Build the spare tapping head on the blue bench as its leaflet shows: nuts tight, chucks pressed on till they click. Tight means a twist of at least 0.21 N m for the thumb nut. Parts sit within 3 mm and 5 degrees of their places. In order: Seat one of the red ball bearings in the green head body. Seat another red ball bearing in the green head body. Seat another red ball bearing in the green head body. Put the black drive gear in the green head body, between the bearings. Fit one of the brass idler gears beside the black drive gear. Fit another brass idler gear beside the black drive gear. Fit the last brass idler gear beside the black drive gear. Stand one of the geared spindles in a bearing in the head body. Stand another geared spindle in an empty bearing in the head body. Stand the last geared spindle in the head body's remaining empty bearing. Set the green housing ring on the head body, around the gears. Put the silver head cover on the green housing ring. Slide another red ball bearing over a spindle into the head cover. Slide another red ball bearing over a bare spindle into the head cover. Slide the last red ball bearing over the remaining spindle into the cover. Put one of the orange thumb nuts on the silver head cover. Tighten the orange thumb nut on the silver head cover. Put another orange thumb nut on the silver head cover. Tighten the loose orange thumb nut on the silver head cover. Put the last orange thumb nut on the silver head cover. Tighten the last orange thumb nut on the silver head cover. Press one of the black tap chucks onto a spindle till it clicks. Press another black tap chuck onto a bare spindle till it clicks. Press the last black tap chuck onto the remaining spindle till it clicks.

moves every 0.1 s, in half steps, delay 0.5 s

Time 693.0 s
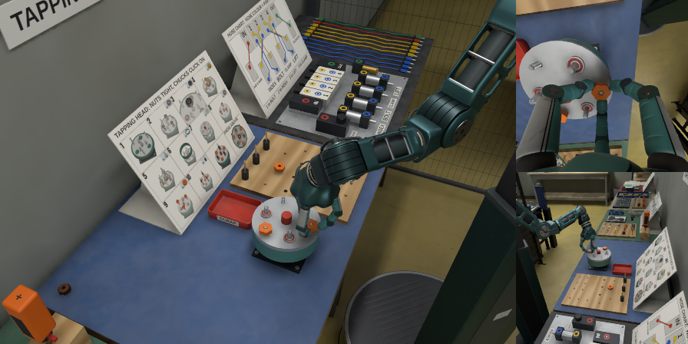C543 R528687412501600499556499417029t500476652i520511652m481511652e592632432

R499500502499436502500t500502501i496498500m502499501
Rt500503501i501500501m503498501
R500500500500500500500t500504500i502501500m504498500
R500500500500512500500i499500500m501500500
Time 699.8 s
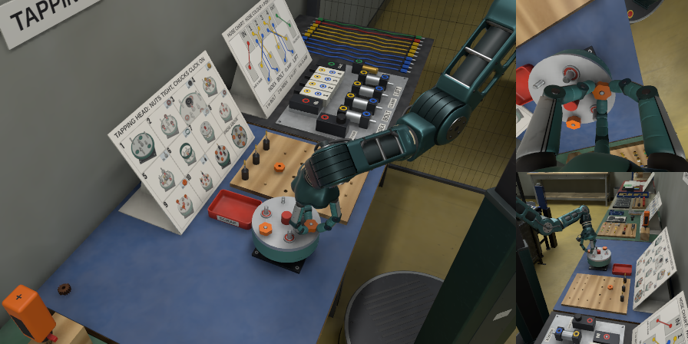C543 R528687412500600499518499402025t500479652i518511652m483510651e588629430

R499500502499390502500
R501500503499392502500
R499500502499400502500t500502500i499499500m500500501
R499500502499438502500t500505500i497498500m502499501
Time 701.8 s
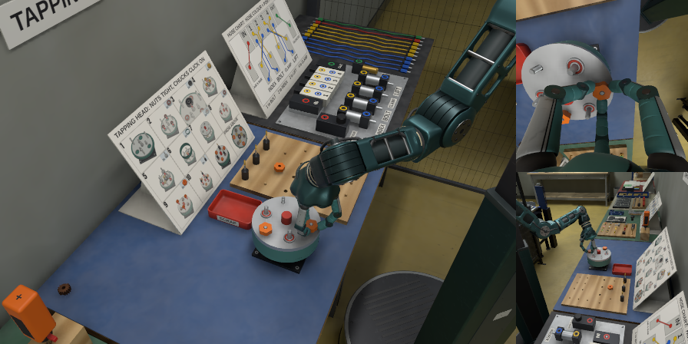C543 R528687412500600499534499406024t500480652i518510651m483510651e591632432

hold
R503498499500498500500t500508497i490494496m509495496
R503498499500488500500t500502499i497498499m503498499
R503498499498452499500t500499500i501500500m499500500
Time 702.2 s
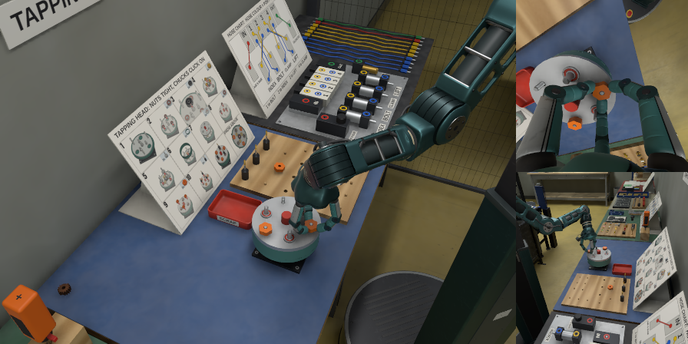C543 R528687412500600500515500401024t500479652i518510651m483510651e587628430

R503500499498412499500t500499500m499501500
R503500499500392500500t500499500i502501500m498501500
R502500501499390502500t500498500i502501500m498501500
R500500500499390502500t500499499
R499500502499390502500t500499499
R499500502499392502500
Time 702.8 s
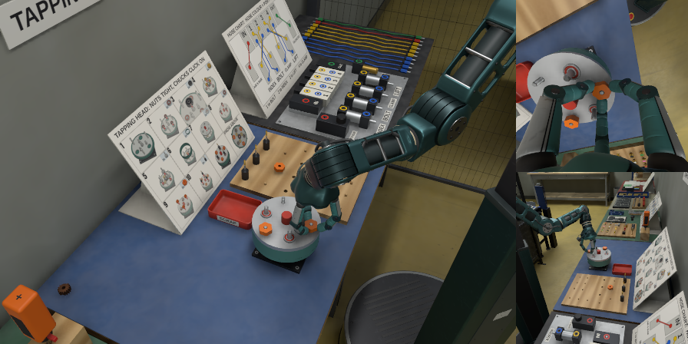C543 R528687412500600499530499404026t500478652i519511652m482510652e589630431

R499500502497400501500t500501501i499499501m501499501
R497500501497438501500t500503501i497498501m503498501
R499500502499478502500i496498500
R500500500500498500500t500505500i500500499m503498500
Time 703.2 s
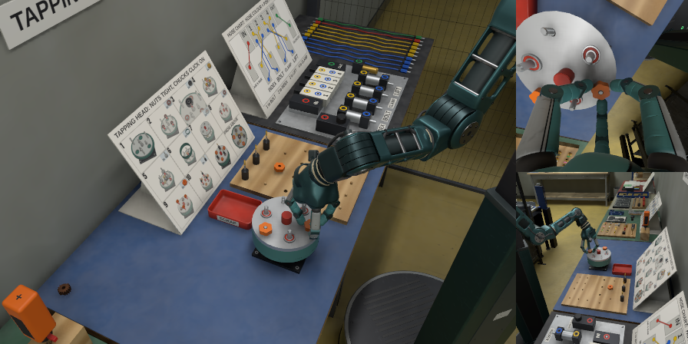C543 R528687412501600500590499456031t500475652i520512652m480511652e599638438

R501500498500510500500t500502499i496498498m504498498
R500500500500548500500t500506497i489494495m509495495
R502500501500586500500t500508496i486492494m512493494
R500500500500606500500t500509496m512493494
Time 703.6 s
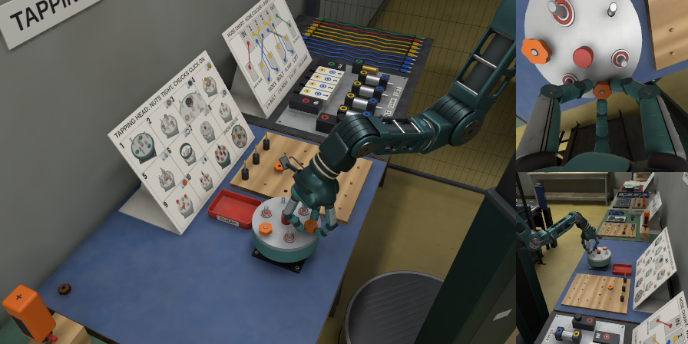C543 R528687412500600500598500521030t500476652i520512653m481511653e603641444

R500500500501610498500t500510495i486492493m513493493
R500498500501610498500t500511495i485491492m514492492
R501498498502608501500t500512495i484491492m515491492
R500498500502608501500
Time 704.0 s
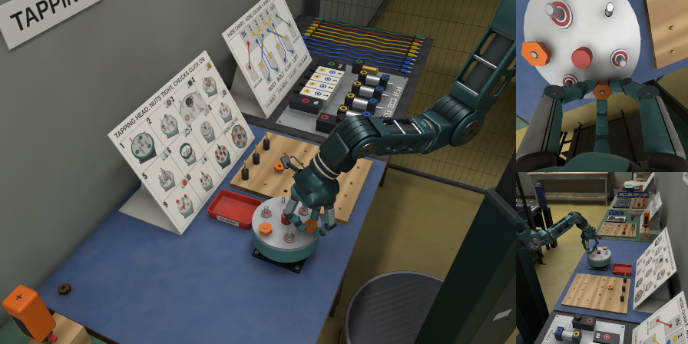C543 R528687412500600500600500508026t500478652i519511652m483510652e603641443

R500498500501600498500
R502498501501564498500t500508497i489494495m510494495
R502498501500524500500
R502498501500504500500t500510496i488493494m511493494
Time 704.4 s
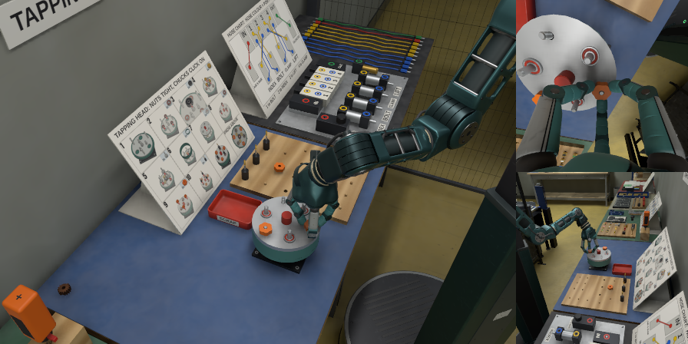C543 R528687412501600499575499434025t500478652i518510652m483510652e597636436

Rt500511495i486491493m513492493
Rt500513494i485491492m515491492
R502498501t500509496i488493494m511493494
Rt500503499i496498498m504498498
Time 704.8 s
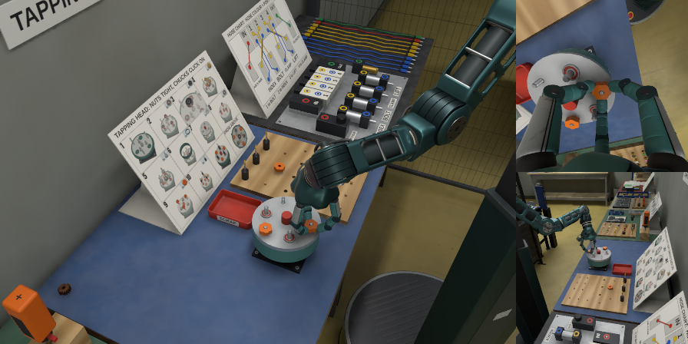C543 R528687412500600500518500402025t500478652i518510652m483510652e587629430

R502498501500490500500t500499500i501500500m499500500
R502498501500454500500t500499500i501501500m499501500
R502500501498414499500t500498500i501501500m499501500
R502500501497394501500t500498500i502501500m498501500
R502500501499390502500t500497500m498501500
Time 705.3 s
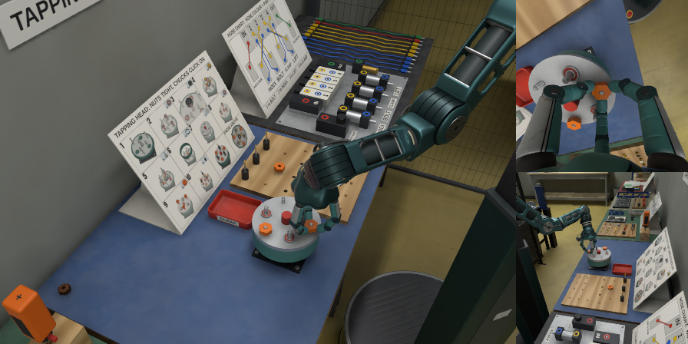C543 R528687412500600500516500401025t500478652i518510652m483510652e587628430

R500500500499392502500t500498500
R500500500499392502500t500499500i502501500m497502500
R499500502499392502500
R499500502499398502500t500502500i497498500m502499500
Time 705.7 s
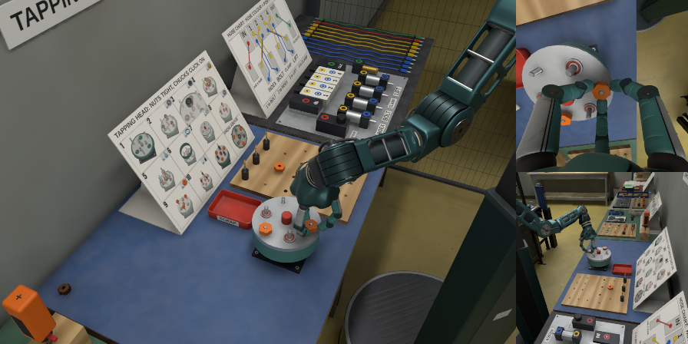C543 R528687412501600499547499412029t500476652i519511652m481511652e592632432

R499500502499438502500t500508500m504497500
Rt500510500i496497500m506497500
Rt500505500i500500499
R500500500498502499500t500504498i494497497m505497498
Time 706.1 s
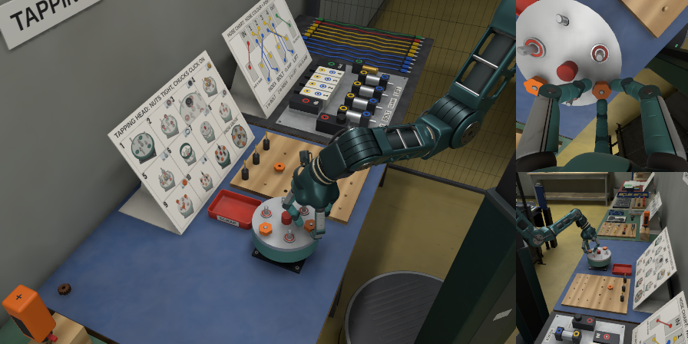C543 R528687412501600500597499474034t500473652i521512652m479512652e601639440

R502500501498504499500t500513493i482489490m516491491
R502500501500504500500t500521488i472484483m525486483
Rt500517492i478487488m521488488
Rt500518491i477487486m521488487
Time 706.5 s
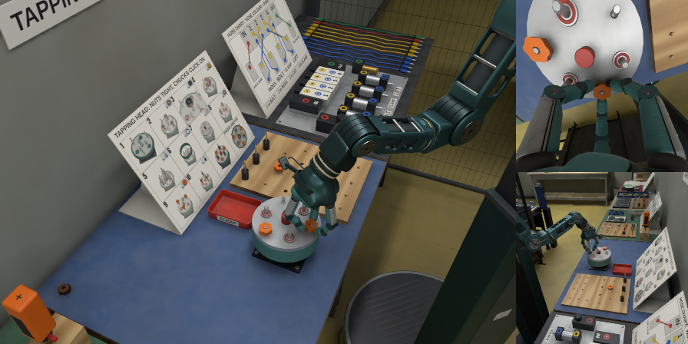C543 R528687412500600500598500522028t500479653i520511653m481511653e604641444

hold
hold
R502500501501544498500t500519490i475485485m522488486
R502500501501590498500
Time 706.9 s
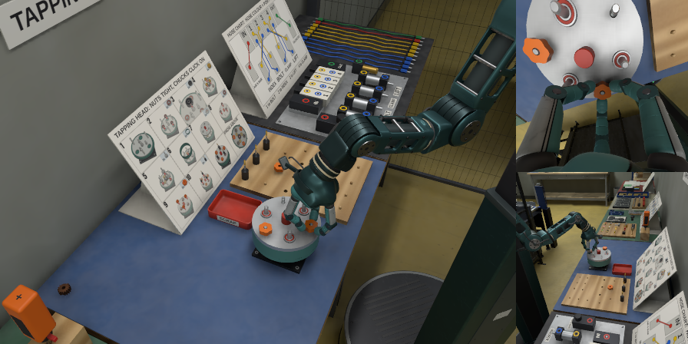C543 R528687412500600499598500520024t500480652i519511652m483510652e604641444

R502498501500608500500t500521489i473484483m525486484
R503498499500608500500t500523487i472483481m527485481
R501498498500610500500m528485481
R501498498503612499500i473484482
R501498498503612499500
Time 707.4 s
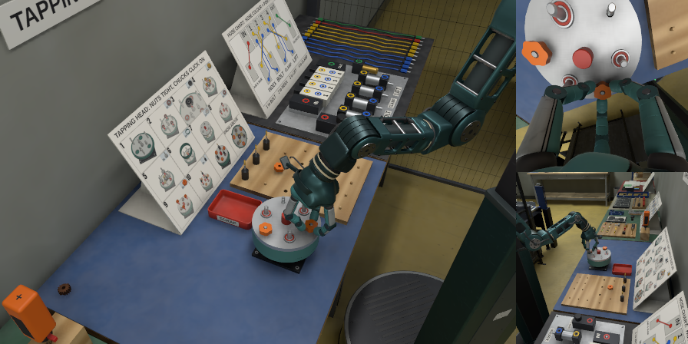C543 R528687412500600500600500508023t500480652i518510652m484510651e603641443

R500500500500500500500
hold
R502498501
hold
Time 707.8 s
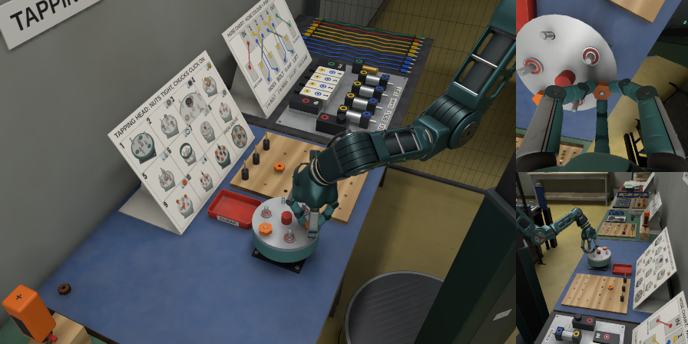C543 R528687412500600499576499435023t500480652i517510651m484510651e597636436

hold
Rt500522488i474484483m526485483
Rt500511495i487492493m513492493
Rt500499500i499500500m500500501
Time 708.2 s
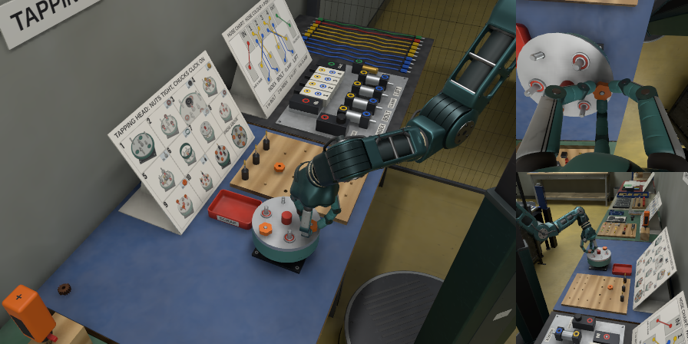C543 R528687412500600499561499421023t500480652i517510651m484509651e594634434

Ri501500500m499500500
Rt500499500i501501500m499501500
Rt500499499i501501499m499501499
Rt500499499i502501499
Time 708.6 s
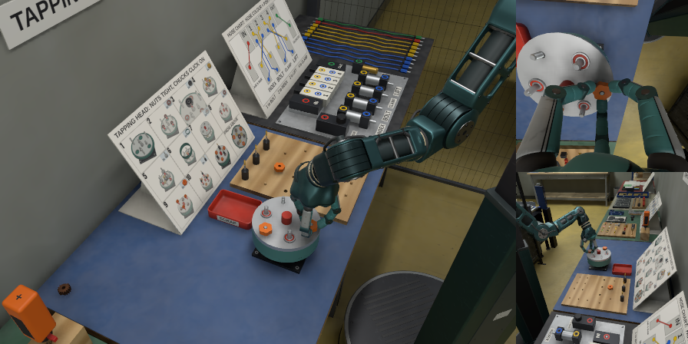C543 R528687412500600499561499421023t500480652i517510652m484509651e594634434

Rt500499500i502501500
Rt500499500
Rm499501500
Rm498501501
Rt500499501i501501501m498501501
Rm498501501
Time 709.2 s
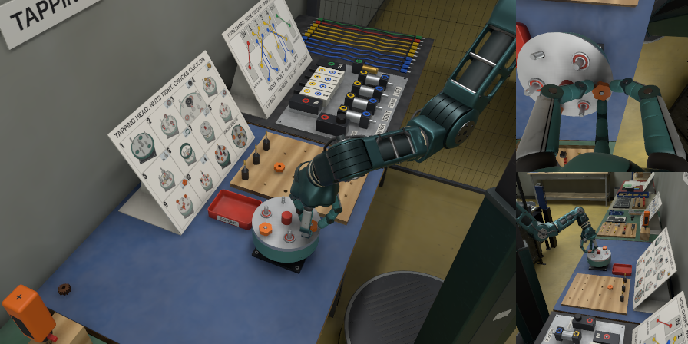C543 R528687412500600499561499421030t500477651i520512651m481511651e594634434

Rt500498501i502501501
R500486500500504500500t500496500i503502500m496502500
R500464500502510501500
R499442504502514501500
R499428508502516501500
R495440528501516498500
R489470553501516498500
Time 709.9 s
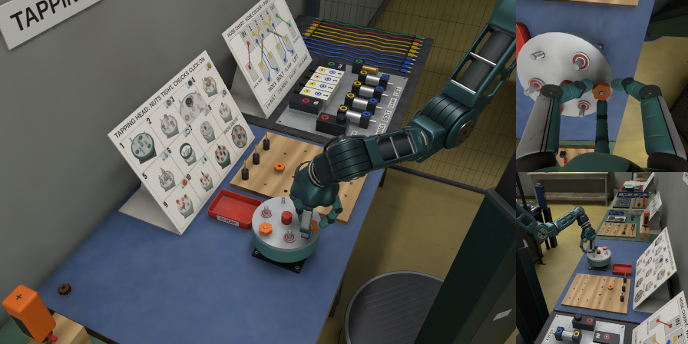C543 R528687412500600499561499421034t500474653i522513653m478512652e594634434

R484500577501516498500
R482520591500514500500
R480530596500514500500
R482532597500516500500
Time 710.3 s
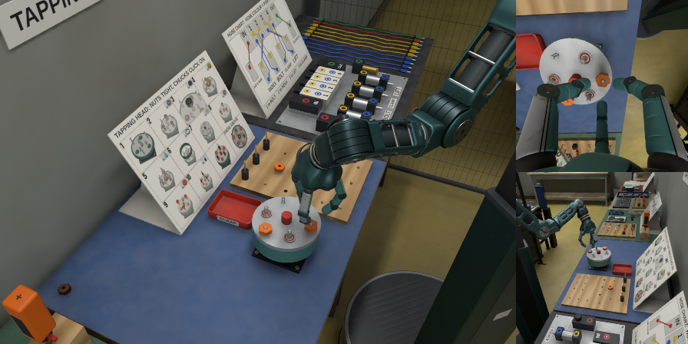C543 R528674413499600500552500415041t500471652i525514652m475514652e592633433

R483532595500516500500
R481530595502516501500
R480530596502514501500
R480530596501514503500
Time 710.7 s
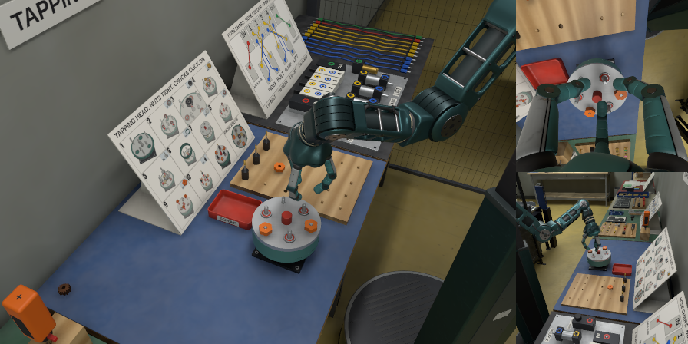C543 R524675430500600500542500409041t500471652i525514652m475514652e590634439

R480530596501516503500
R481530595500516500500
R482536589500516500500
R484546579502516501500
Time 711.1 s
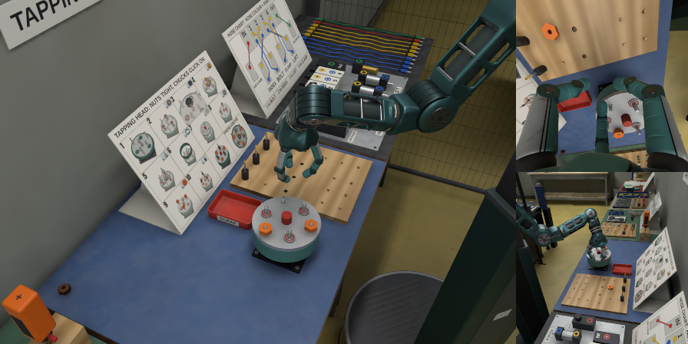C543 R520682451501600500531499405041t500471652i525514652m475514652e589635448

R489552555502514501500
R495554528502514501500
R499540508501512503500
R500516500
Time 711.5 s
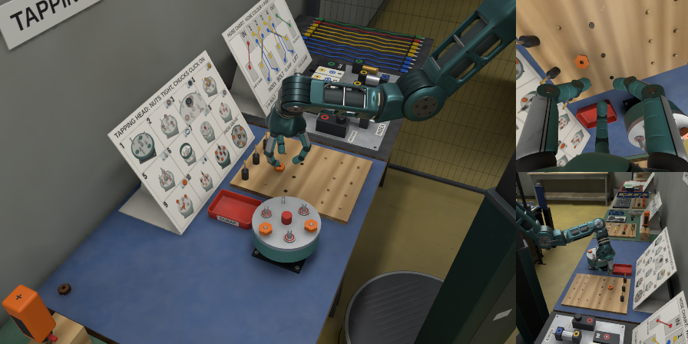C543 R516688472501600499520499402041t500471652i525514652m475514652e586633456

R501504498
hold
hold
R500504500
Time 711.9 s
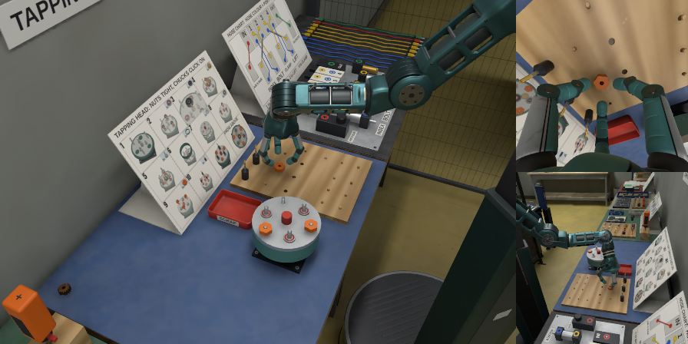C543 R514700482501600500510500400041t500471652i525514652m475514652e580629461

R502512501
R502520501
R502524501
R502522501
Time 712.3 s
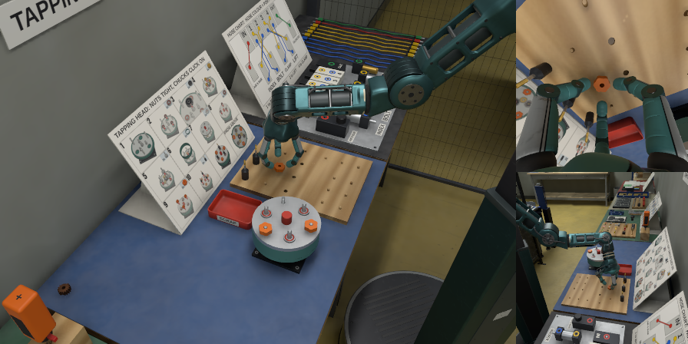C543 R514701482500600500508500400041t500471652i525514652m475514652e580629461

R500514500
R500508500
hold
R500500500
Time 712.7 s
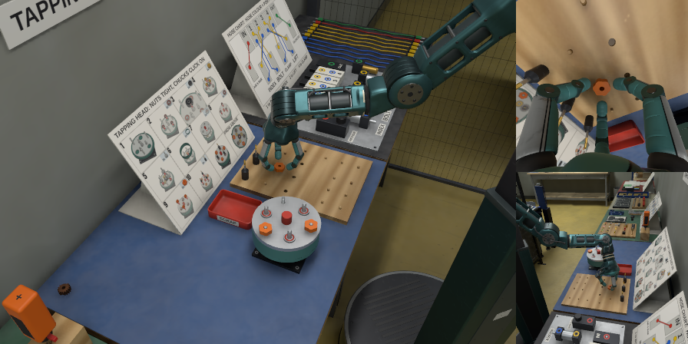C543 R514704482500600500508500400041t500471652i525514652m475514652e579629461

Rt500503500i497498500m503498500
Rt500505500i496498500m504498500
Ri496498500m504498500
Rt500505500i496498500m504498500
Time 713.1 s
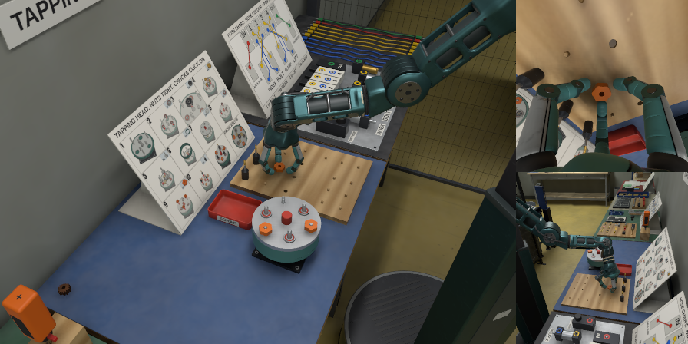C543 R514707482500600500508500400041t500471652i525514652m475514652e578628461

Rt500505500i496498500m504498500
Rt500505500i496498500m504498500
Rt500499500i496497500m501500500
Rt500503499i495497498m505497498
Rt500509496i490494494m511494494
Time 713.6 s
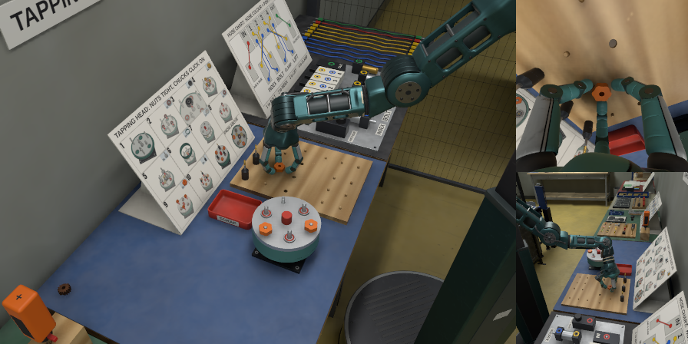C543 R514707482500600500508500400033t500475652i521512652m478512652e578628461

Rt500510496i489494494m512493494
hold
hold
R501488498500486500500
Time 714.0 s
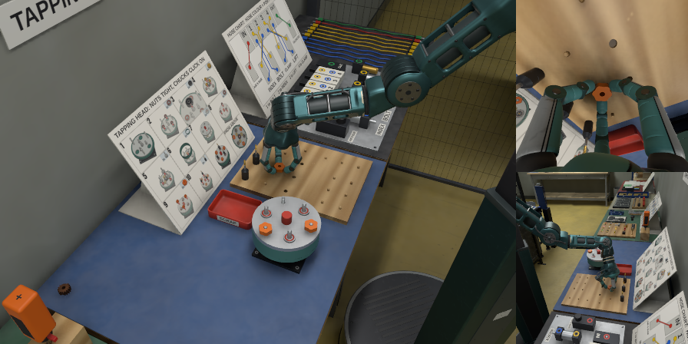C543 R514707482500600500508500400027t500478653i518511653m481511653e578628461

R499476496500470500500
R500464487500462500500
R502456475500462500500
R502456461500464500500
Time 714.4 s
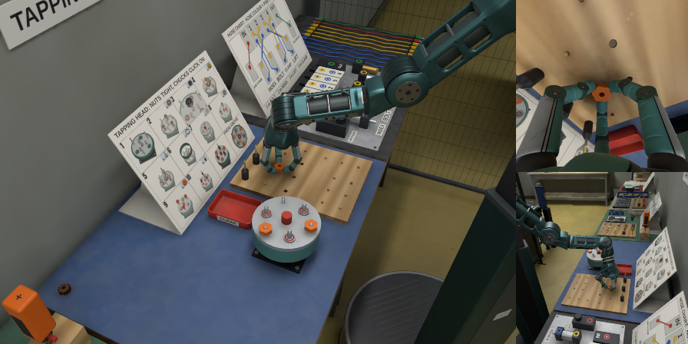C543 R514707482500600500508500400025t500479652i517510652m482510652e578628461

R501460450500464500500t500510495i488493494m512492494
R501466444500464500500t500509496i490494495m510493495
R500468441500464500500m510493495
R500468441500462500500m510493495
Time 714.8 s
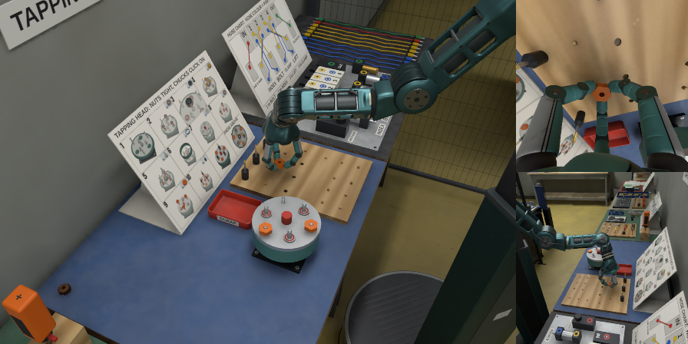C543 R514701480500600500529500404025t500479652i517510652m482510652e583632461

R500468441498462499500m510493495
R500470441498464499500m510493495
R500468441500464500500
R500468441500464500500
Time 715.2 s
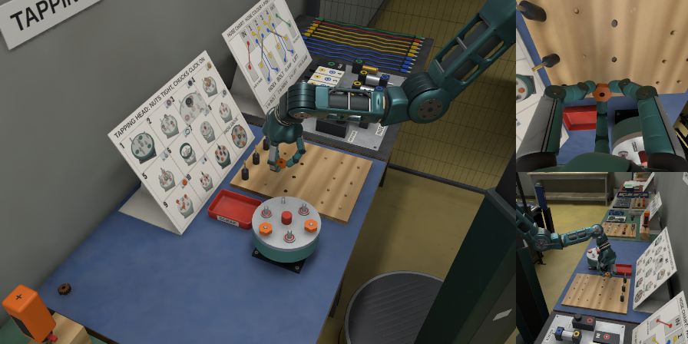C543 R514693469500600500554500416024t500480652i517510652m482510652e589636457

R500468441498464499500
R500468441498464499500
R500470441500464500500
R500476446500462500500
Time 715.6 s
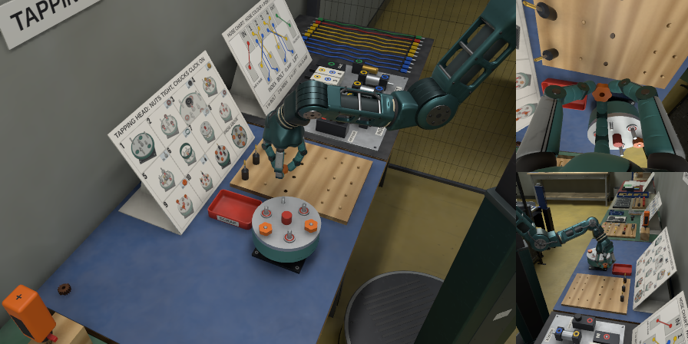C543 R514686456500600500575500434025t500480652i517510652m482511652e592637453

R501484452498462499500
R499500464498464499500
R500516475500464500500
R500526487500464500500
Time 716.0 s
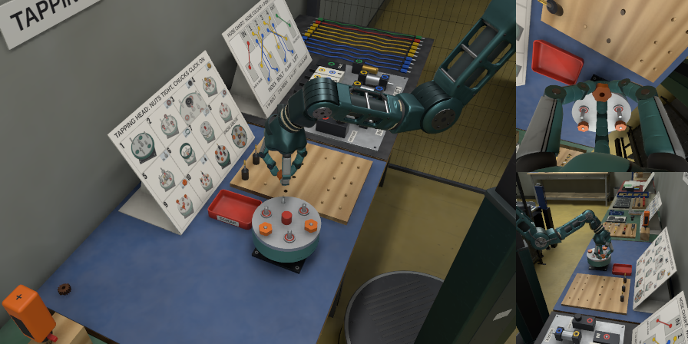C543 R514679443500600500590500457025t500480652i517510652m482511652e593637450

R499526496498466499500
R500516500497480501500m510493495
R502506501499494502500m510493495
Rm510493495
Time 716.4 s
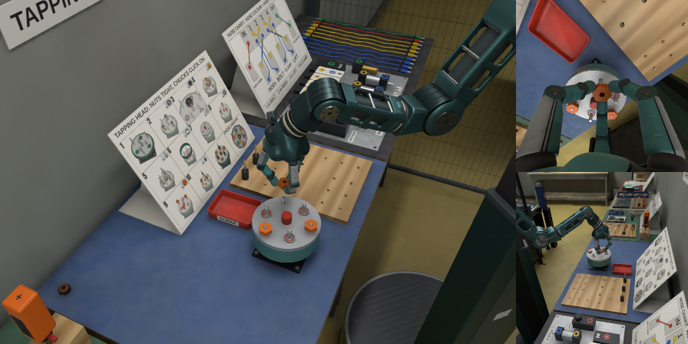C543 R514677434500600500599500483025t500480652i517510652m482511652e593637448

R500500500m510493495
Rm510493495
R499504502m510492495
R499508502m510492495
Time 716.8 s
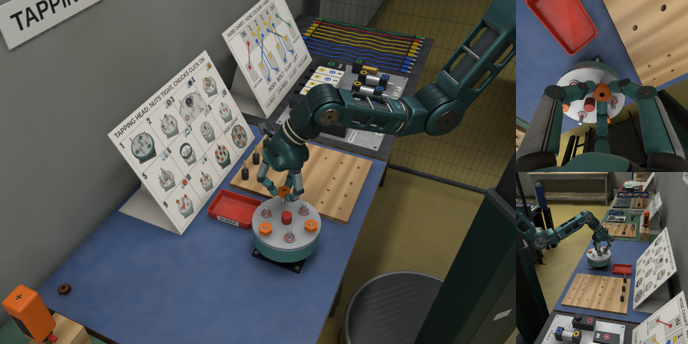C543 R514681433500600500600500503025t500480652i517510652m482511652e594638449

R499510502m510492495
R499510502m510492495
R500512500m510492495
R500512500m510492495
R500510500m510492495
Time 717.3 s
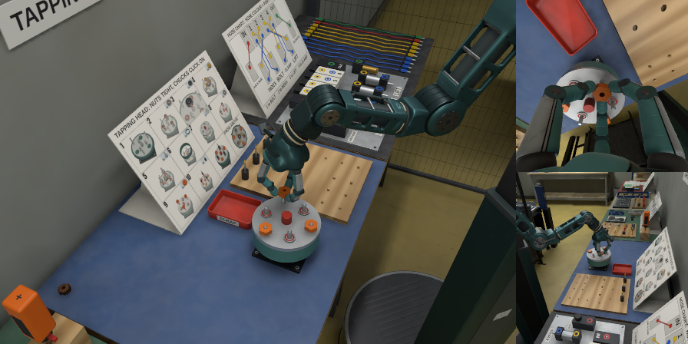C543 R514682433500600500600500503024t500480652i517510652m482510652e595638449

R502510501m510492495
R500508500m510492495
R500506500m510492495
Rm510492495
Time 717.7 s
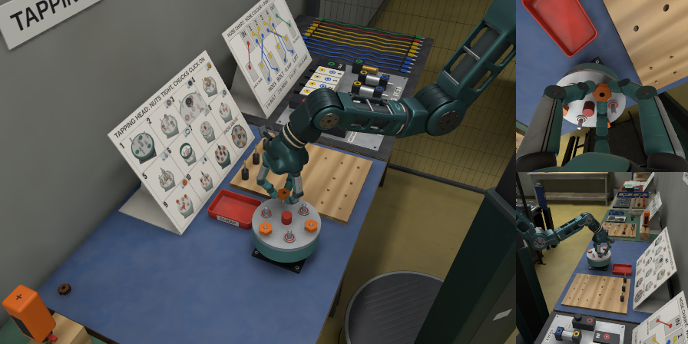C543 R514684433500600500600500503024t500480652i517510652m482510652e595638449

Rm510492495
Rm510492495
Rm510492495
Rm510492495
